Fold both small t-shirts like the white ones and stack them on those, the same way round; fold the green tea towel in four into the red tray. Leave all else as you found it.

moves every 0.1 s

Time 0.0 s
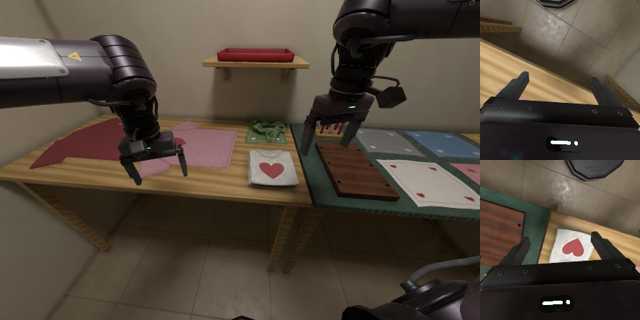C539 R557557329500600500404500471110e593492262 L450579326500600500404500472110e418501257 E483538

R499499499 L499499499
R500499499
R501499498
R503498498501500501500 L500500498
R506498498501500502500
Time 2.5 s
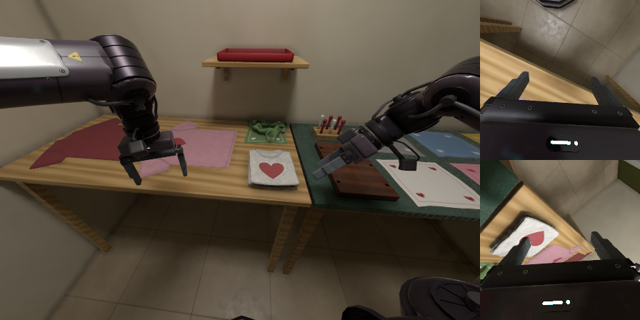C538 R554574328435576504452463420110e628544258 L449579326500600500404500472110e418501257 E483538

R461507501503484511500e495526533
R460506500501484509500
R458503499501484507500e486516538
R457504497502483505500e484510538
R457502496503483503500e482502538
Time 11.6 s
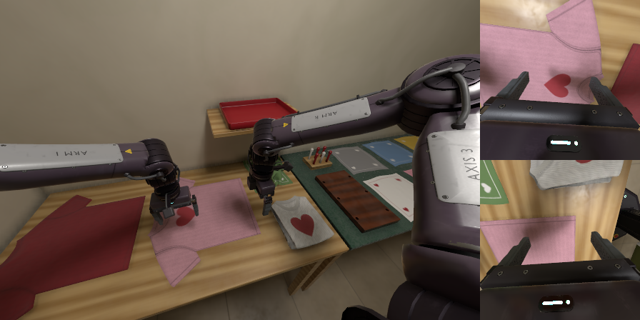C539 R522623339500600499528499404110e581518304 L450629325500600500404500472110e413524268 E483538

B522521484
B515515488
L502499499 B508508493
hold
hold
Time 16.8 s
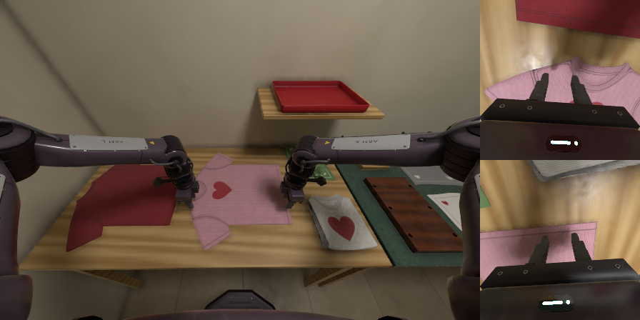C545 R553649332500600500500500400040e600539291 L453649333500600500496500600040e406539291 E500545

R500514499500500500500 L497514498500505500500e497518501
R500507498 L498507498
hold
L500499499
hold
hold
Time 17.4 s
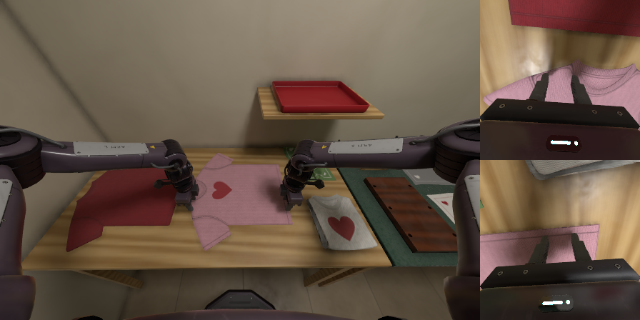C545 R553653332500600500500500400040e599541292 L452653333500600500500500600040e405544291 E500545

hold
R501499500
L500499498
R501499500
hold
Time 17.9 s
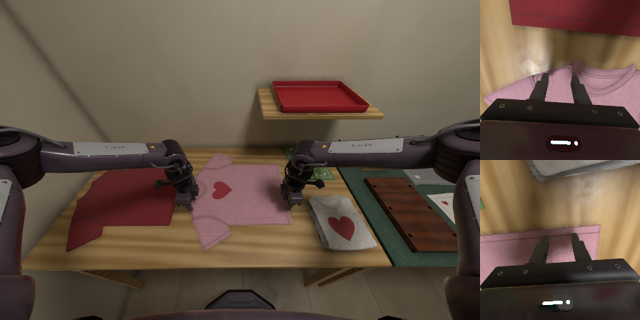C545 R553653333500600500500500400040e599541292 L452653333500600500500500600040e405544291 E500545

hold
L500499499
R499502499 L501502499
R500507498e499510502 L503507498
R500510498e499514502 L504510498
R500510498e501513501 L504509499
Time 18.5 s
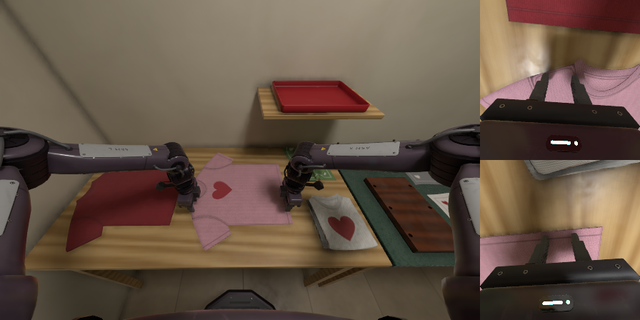C545 R553656333500600500500500400040e600544292 L453656333500600500500500600040e406545292 E500545

R500507498 L502506499
R501504498 L501504499
R500503498 L500504498
R500503499 L500503498
R500503499
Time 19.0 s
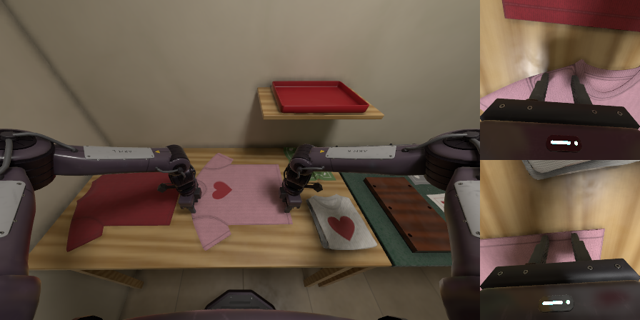C545 R553658333500600500500500400040e600547292 L454658333500600500500500600040e406547293 E500545

hold
hold
R500503499500500500491 L500503499500501500491
hold
hold
hold
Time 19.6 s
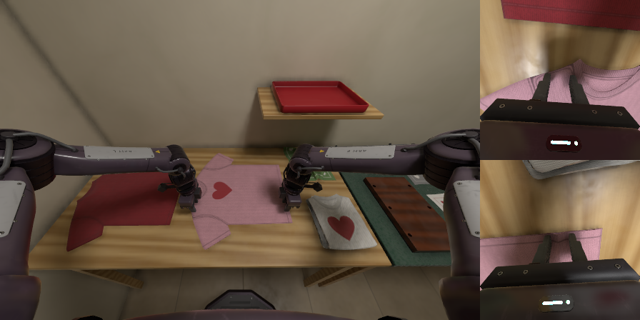C545 R553658333500600500500500400032e600547293 L454658333500600501501499600031e406547294 E500545

L499503498499500500490
hold
R500503498500500500493
hold
hold
hold
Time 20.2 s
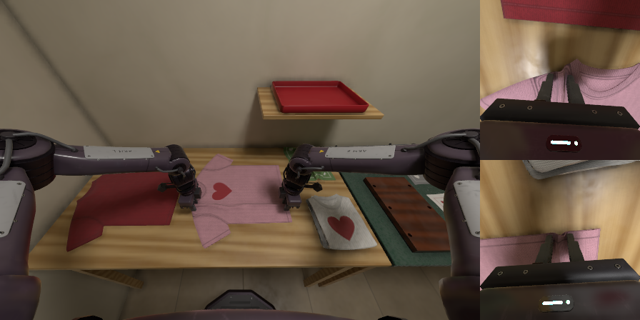C545 R553658333500600500500500400025e599547293 L454658333501600500501500600024e406547293 E500545

R500502498500500500493 L499502498500500501494
hold
hold
hold
hold
hold
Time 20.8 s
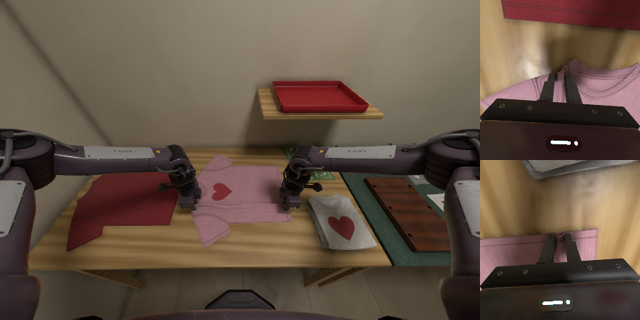C545 R553658333500600500500500400018e600547292 L454658333500600501501499600018e406547293 E500545

R500502499499500500493 L499502498500500500492
hold
R500502499500500500493
hold
R501502498
hold
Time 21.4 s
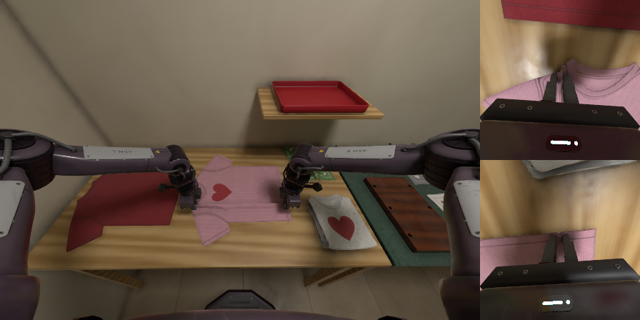C545 R553658333500600500500500400012e599547293 L454658333500600501501499600011e406547293 E500545

R501502498500500500494 L499502499499500500495
R501502498500500500494 L499502499499500500495
L499502498500499501495
hold
L499502498500500500500
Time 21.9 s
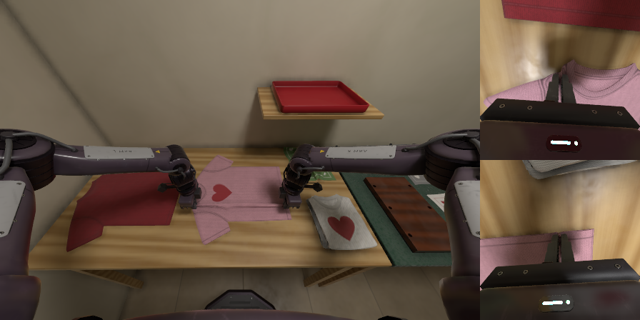C545 R553658333500600500500500400004e600547292 L454658333500600501500499600004e406547293 E500545

hold
hold
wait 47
R501495498 L499495498
R501486498 L499486497
R501476497 L499476497
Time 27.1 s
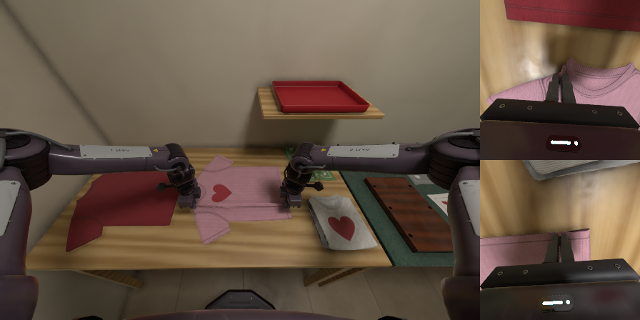C545 R553655332500600500500500400004e601545291 L454655332500600500500500600004e405545292 E500545

R500469495 L499469495
R500466495 L499466493e496481494
R500466494 L500466493
R501467493 L500466493
R501467492e503482493 L500467492
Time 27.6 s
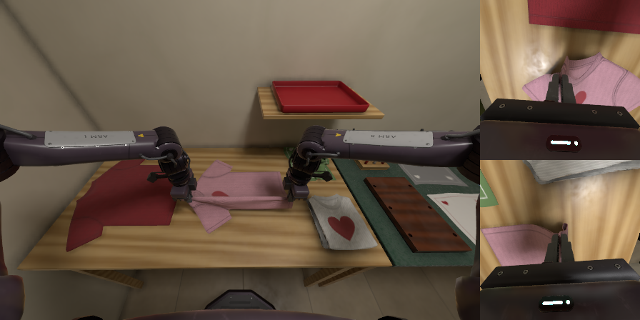C545 R553638330500600500500500400004e605537287 L454637330500600501500499600004e401536287 E500545

R500467490499500500500 L500468490499500500500
R500468489 L500468489
R500469487499500500500 L499469487498500500500
R500469486498500500500e502483492 L500469486e500481492
R501470484497500500500e499478491 L500470484498500501500e502476491
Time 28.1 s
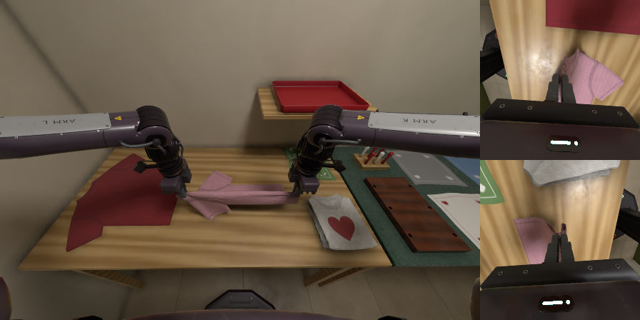C545 R553620324500600499500499400004e609528281 L454620324500600499500501600004e397528281 E500545

R500470483e499476489 L500470483498500501500e502475489
R500470482498500500500e499477488 L500470482497500500500e501477487
R501470481497500499500e498477487 L500470481e500482487
R500471480e498478486 L499472481498500500500e500481486
R500472480498500500500e498478484 L500472481497500500500e502480485
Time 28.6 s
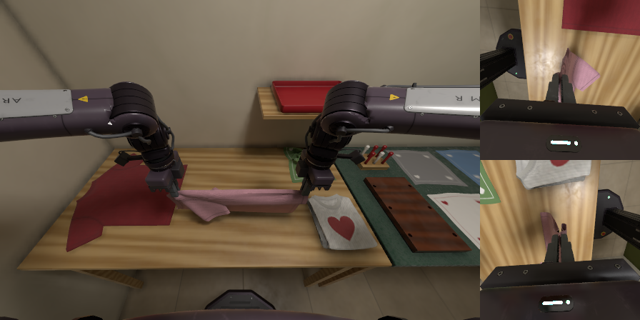C545 R553604315500600495500495400004e609516273 L453604314500600495500505600004e397516273 E500545

R500472480497500500500e498479483 L500472480497500500500e503479484
R500472479497500500500e497480482 L500472478497500500500e502480482
R500473478497500500500e498481481 L500472478e502480481
R500474477e500486482 L500474477498500500500e502483481
R500475476498500500500 L500475476497500500500
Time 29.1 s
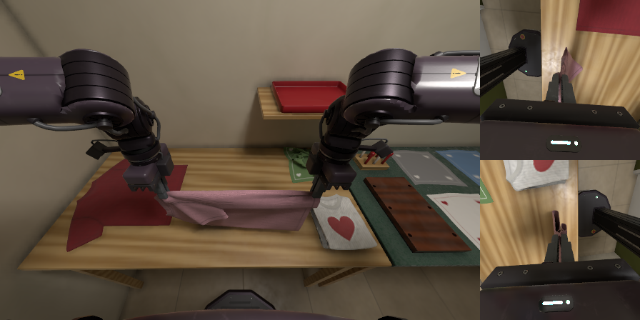C545 R553589303500600491500491400004e609505261 L453589303500600491500509600004e396506262 E500545

R501476476497500500500 L500476475497500500500
R500477476497500500500 L500478475497500500500
R500479474497500500500e500491482 L500479474497500500500
R500481472497500500500e499488478 L500480472
R500481470e501492480 L500481471498500501500e498494483
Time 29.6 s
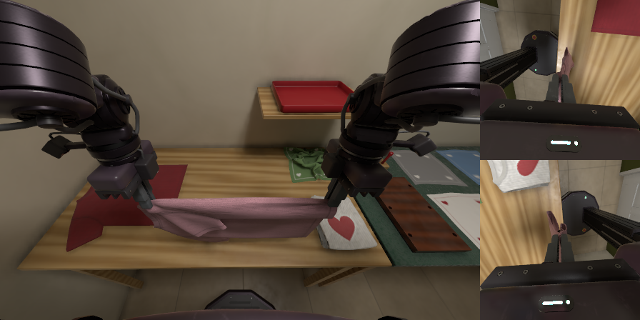C545 R553577290500599486500486401004e611502251 L453577289500599487500513599004e393504253 E500545

R500484472498500500500e502497485 L500484473497500500500e501492482
R501488477498500500500e501497488 L500488477497500500500e501493483
R500491483498500500500e500497491 L500492483e500495488
R500494488e499497493 L500494488e500497492
R500497493 L500497493e501499496
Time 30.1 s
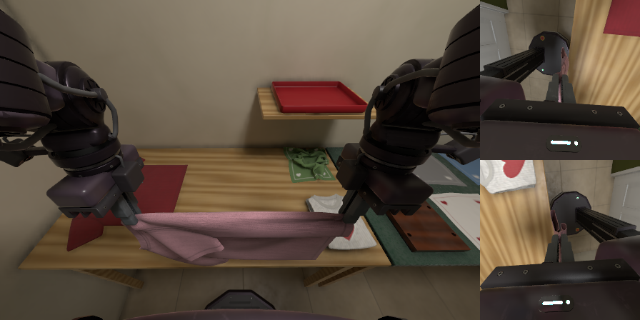C545 R553571279500599483500483401004e613501243 L453571279500599483500517599004e392501245 E500545

hold
R500499499499500500500
L500499499
hold
hold
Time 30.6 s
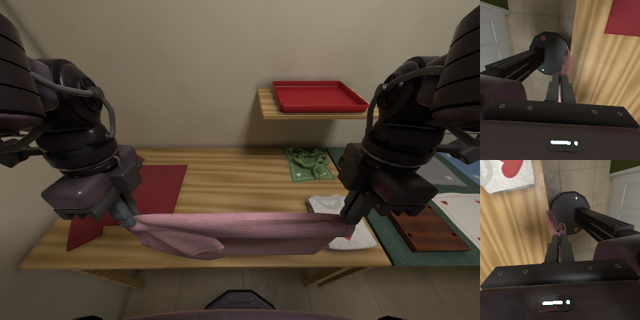C545 R553570279500598482500482402004e613500243 L453570278500599483500517599004e393501244 E500545

hold
R500500498
R500500498
R500500498
hold
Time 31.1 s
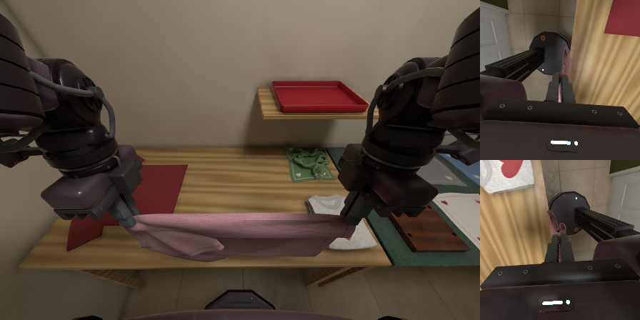C545 R553570278500598482500482402004e613501243 L453570278500599483500517599004e393501244 E500545

hold
R500504503 L500504503
R500508509 L500508509
R500513515 L500513515
R500517519 L500517519
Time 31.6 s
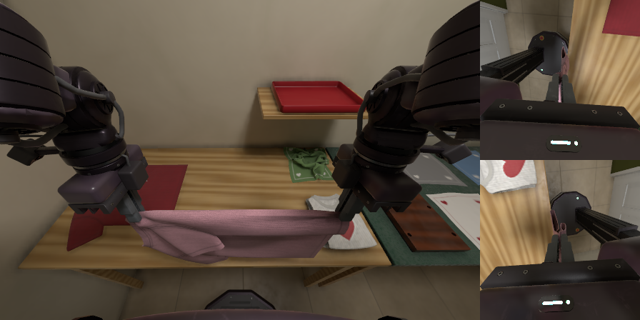C545 R553574283500598482500482402004e612501247 L453574283500599483500517599004e393501248 E500545

R500518521 L499518521
R500518521 L500518520
R500518520502500500500 L500518520
R500518520e493500515 L500517521502500500500e508499515
R501517521502500500500 L500517521
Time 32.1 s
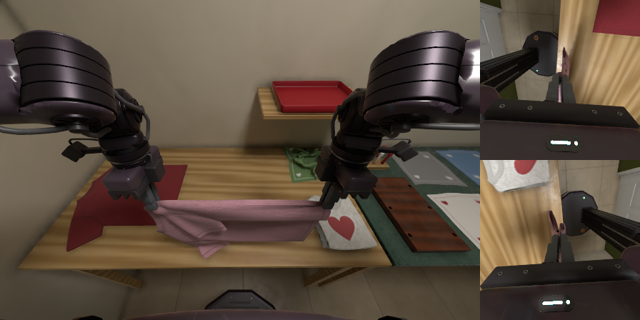C545 R553585294500599483500483401004e609502256 L453584294500599483500517599004e397502257 E500545

R501517521503500500500 L500517521503500500500
R500517521503500500500 L500518521
R500517522 L499517521502500500500
R500518522502500500500 L499517521503500500500
R500518521503500500500 L500518521
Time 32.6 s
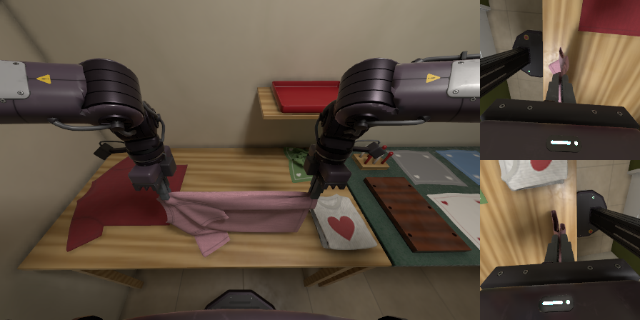C545 R553595307500599486500486401004e605504265 L453594307500599487500513599004e400504265 E500545

R500518519503500500500 L500519520502500500500
R500519519503500500500e495512519 L500519520503500500500e505512519
R500519520e495513519 L500518520503500500500e504513518
R500519520502500500500e493512518 L500519520503500500500e506512518
R500519519503500500500e496516518 L500519519e504516519
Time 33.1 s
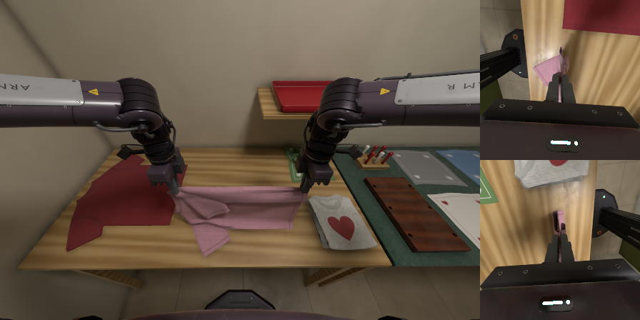C545 R553605318500600490500490400004e603509274 L454605319500600491500509600004e403510274 E500545

R500519518503500500500e497517518 L500519518502500500500e503517518
R500517516502500500500e495513515 L500517516503500500500e505513514
R500514513502500500500e495513513 L500514513e504512512
R500510510e498513510 L500510509e502513511
R500507506501500500500e499510508 L500507507501500500500e501510508
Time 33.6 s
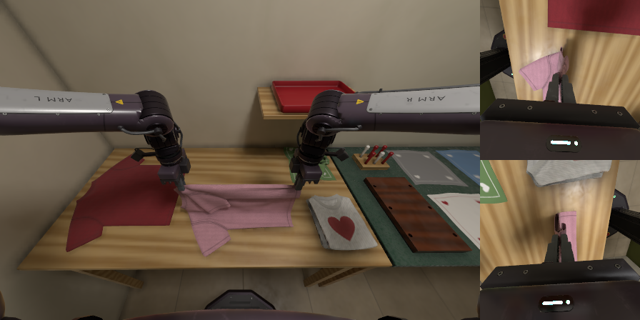C545 R553614327500600494500494400004e602517280 L454614327500600494500506600004e404517281 E500545

R501504503e498506505 L500504503501500500500
R500500500501500500500
hold
hold
hold
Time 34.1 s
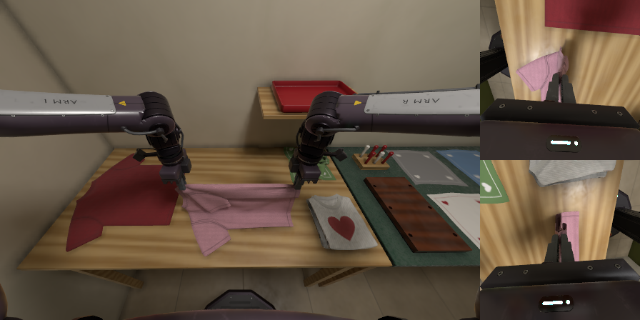C545 R553615328500600495500495400004e602518281 L454615328500600495500505600004e404518282 E500545

hold
hold
hold
hold
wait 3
R500503503 L500503503501500500500
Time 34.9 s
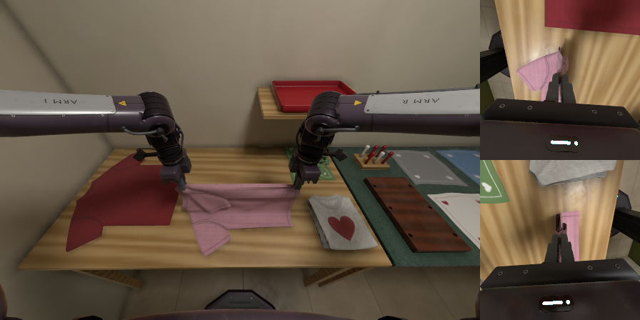C545 R553615328500600495500495400004e602518281 L454615328500600495500505600004e404518282 E500545

R500508507501500500500 L500507507
R500513512 L500512512501500500500
R501516515502500500500e493513513 L499516516502500500500e507513513
R500517517e494518513 L499517517e505517514
R500517517502500500500e493516513 L500517516502500500500e507516512
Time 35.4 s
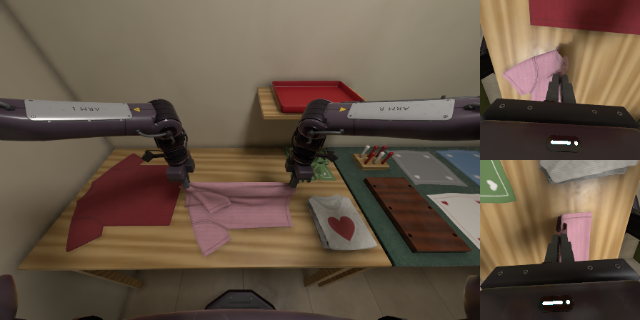C545 R553624336500600497500497400004e600524286 L454624337500600497500503600004e407524287 E500545

R501517516502500500500e490513512 L500517516
R500516516502500500500e492517512 L500516516502500500500
R500517516502500500500e493520512 L500517516503500500500e508516511
R501518516503500500500 L500518516e506521511
R500517516503500500500 L500518516502500500500
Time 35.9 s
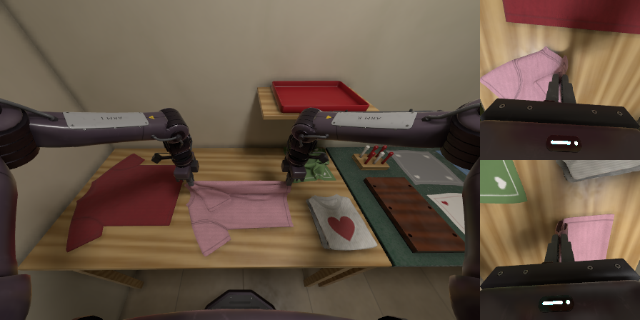C545 R554634346500600501500501400004e596532291 L454634346500600500501500600004e410532292 E500545

R499517516503500500500 L499517516503500500500
R500518516503500500500 L500517516504500500500
R500517516503500500500 L500517516503500500500
R501517516503500500500e489519509 L500517516503500500500
R500517516503500500500e490521508 L500517516503500500500
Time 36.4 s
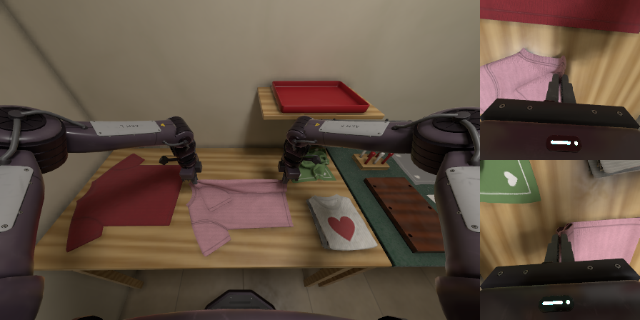C545 R554644355500600505500505400004e591539296 L454644356500600506501494600004e415539296 E500545

R500517516503500500500e488519508 L500516517503500500500e511521508
R500515518503500500500 L500515518503500500500
R500515518503500500500 L499516517503500500500
R500514518503500500500 L499515518503500500500
R500512516 L500512516
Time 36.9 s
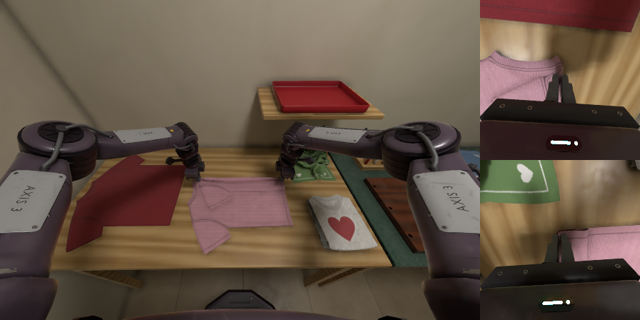C545 R554653366500600510500510400004e585548299 L454653366500600510501490600004e421548300 E500545

R500510513 L501510513
R500508509 L500507509
R500505505 L500504506
R500501502 L500501502501500500500
hold
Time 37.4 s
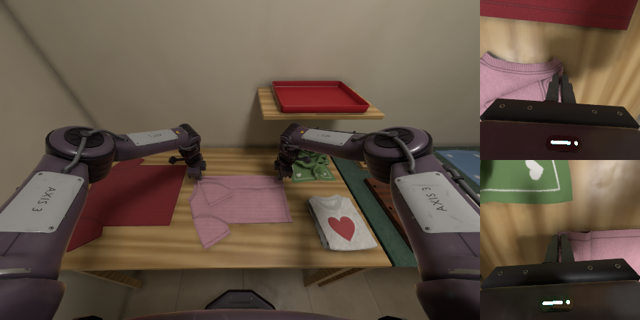C545 R554656370500600510500510400004e579552301 L454656370500599511501489599004e426552302 E500545

hold
L500500499
hold
R500500499501500500512 L500499499500500500512
L500499499
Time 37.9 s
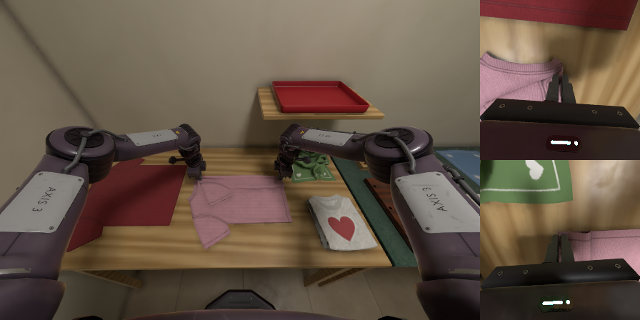C545 R553657370500599511500511401004e580552301 L454656370500599511501489599004e426552302 E500545

R501499499500500500528 L500499499500500500528
R501499501 L500499500
R500499501500500500521 L499499502500500500536
R499497501 L499497502
R500495502 L500495502
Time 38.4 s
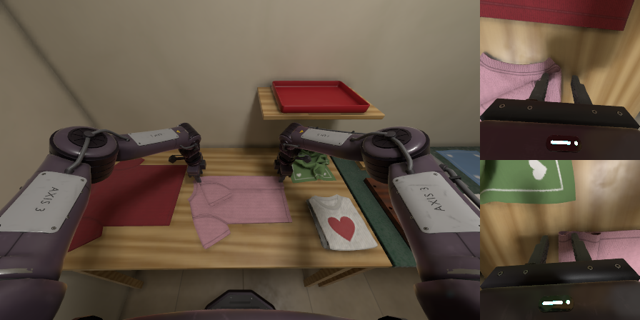C545 R554656371500599510500510401041e579552301 L454656372500599510501490599040e427552302 E500545

R500493503501500500500 L501493502502500500500
R500491503503500500500 L500491502503500500500
R500489504504500500500 L499492501503500500500
R500489503
R500490502503501500500
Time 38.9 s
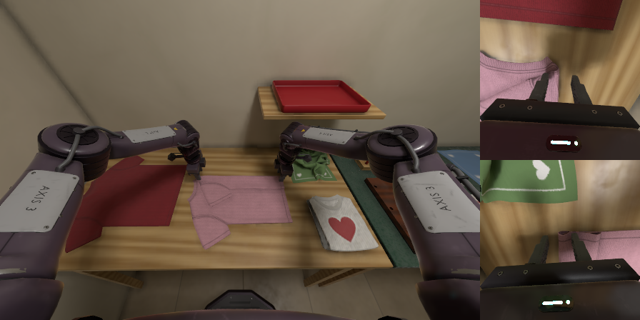C545 R554655371500599512501512401041e580551299 L454653372500599514501486599040e425550300 E500545

R500490503 L500497497
L500498497
hold
R499489500 L499495494501500500500
R499482494503500501497 L499488489502500500500
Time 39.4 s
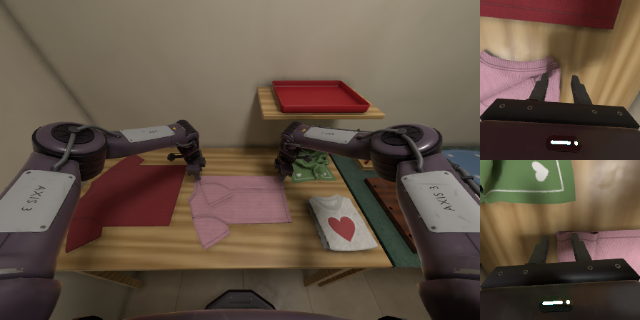C545 R554654370500599513500513401041e581550299 L454651371500599515501485599040e424549300 E500545

R499475483 L500483478
R500475471500501500496 L502481466499500500496
R501488457495500499500 L504485460496500500500e485487492
R501491456493500500500 L506490458493500500495
R500494457493500500500 L508494457493500500500
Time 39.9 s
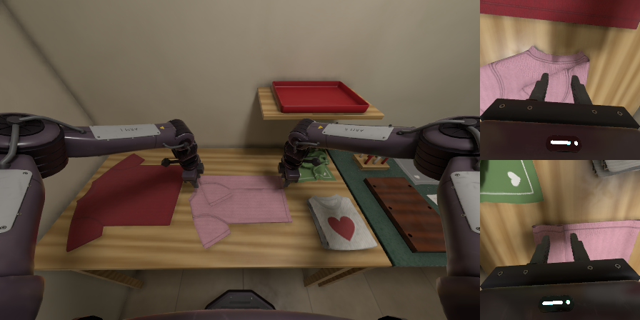C545 R554644356500599511500511401037e595542295 L456644356500599511501489599040e413542296 E500545

R500498458495500500500 L508497457495500500500
R500499459496500500500 L509499457496500500500
R500499461497500500500 L510499457497500500500e492499495
R500500462497500500497 L511499457497500500500e494499496
R500500463497500500497 L511499458e494500496
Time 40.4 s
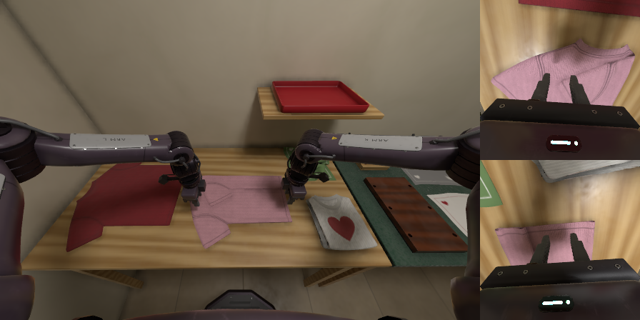C545 R553644332500600503500503400037e604542288 L461643330500600503500497600035e406540292 E500545

R500499467 L511500462498500500500e497500498
R500499473498500500500 L511500467498500500500
R500500479 L509499473498500500500
R499500484498500500500 L506499480
R499499490 L503500488499500500500
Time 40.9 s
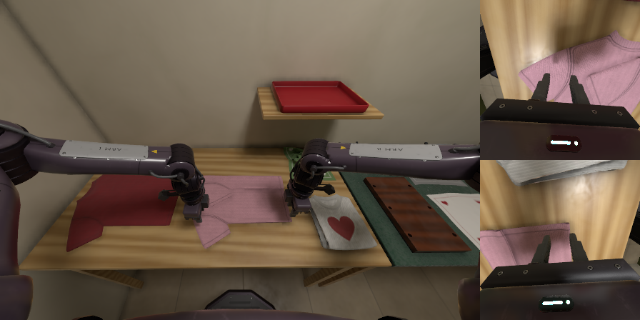C545 R553644321500600500500500400034e609542285 L466644316500600501500499600035e404541291 E500545

L501500495
R500499499
hold
L500499499
hold
L501499498
R500501499e497498502 L503501494
R500503499500500500497 L505503490500500500497
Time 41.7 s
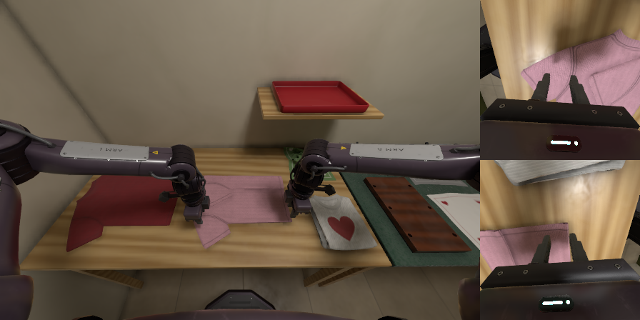C545 R553644320500600500500500400034e609541284 L467644314500600500500500600035e405541291 E500545

R499506498 L508506486
R499509498 L510508483
R500511498 L510511482
R500511498 L509512484e508506506
R499512498501500500497 L508513484e508506506
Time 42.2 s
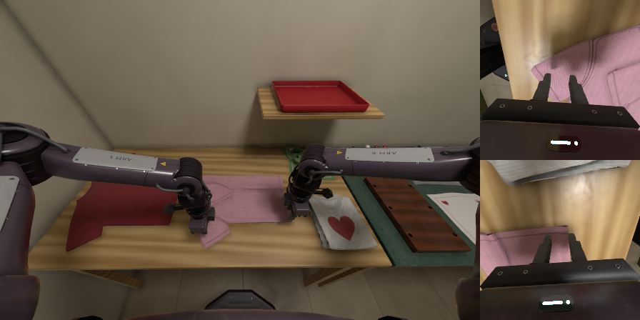C545 R553649319500600499500499400031e608544286 L472649306500600500500500600032e408544294 E500545

R499513499 L507513486e509508506
R500513499 L505513489
R500513498 L504512492
R500510499500500500500 L503510494
R499507499 L502507496
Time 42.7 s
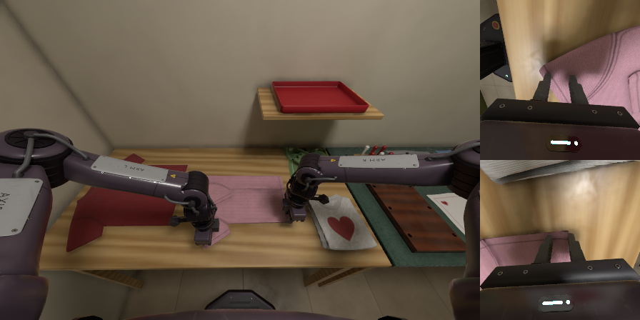C545 R553657319500600500500500400028e607547287 L475656301500600500500500600032e412549296 E500545

R499505499 L500506497
R500504499 L500505498
R500503499 L500503499
R500502499 L500502499
R500502499
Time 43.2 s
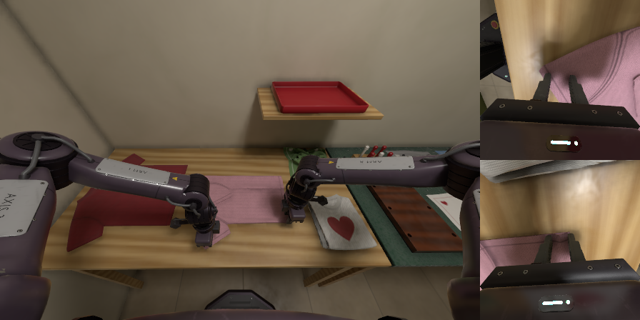C545 R553659320500600500500500400028e606549288 L475658300500600500500500600032e412551297 E500545

hold
hold
R500502500499500500494 L500502500500500500493
R500502501499500500490 L500502502500500500490
R500502502500500500500 L500502503
R500502502500500500490 L499502504
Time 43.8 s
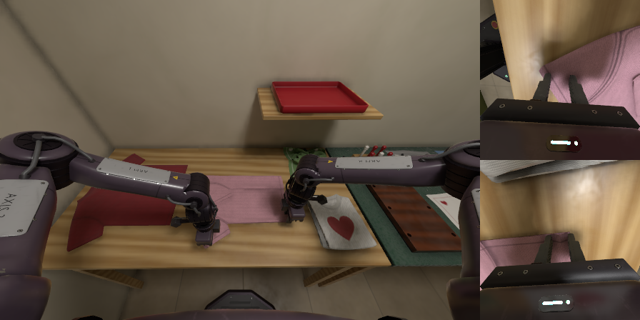C545 R553659321500600500500500400025e606549289 L475658301500600500501500600031e412551297 E500545

R500502502 L499502504
R500502501499500500491 L499502503500500500490
R500502502 L499502503500500500490
R500502501500500500495 L499502503501500500493
R500502502 L500502504501500500494
